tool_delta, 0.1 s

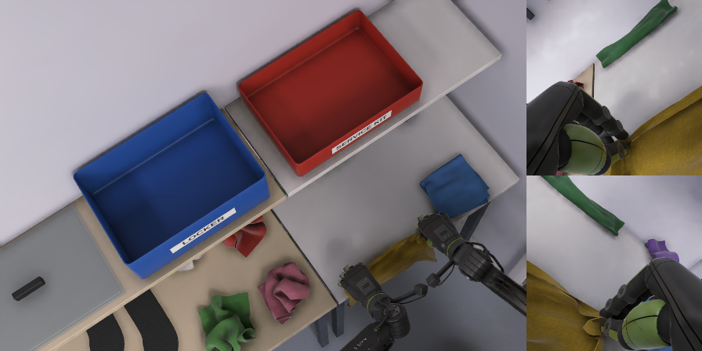R 235 1900 583, -17 94 28, -51 -33 80, 0, tips 14 39 125, 21 51 126, 4 53 127, -13 47 121, -27 49 109. L 59 1897 467, -19 95 27, 52 33 -79, 0, tips 15 -41 124, 22 -54 126, 3 -50 124, -13 -47 122, -28 -49 109. Base. Camera 1932, -9 92 37, 100 10 0

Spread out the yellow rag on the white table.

R499522509504499500500t504532485i498482492m500490494r500501500l500500500 L500478510496500500500t504471486i498519491m501505498r500499500l501500500 B500500500
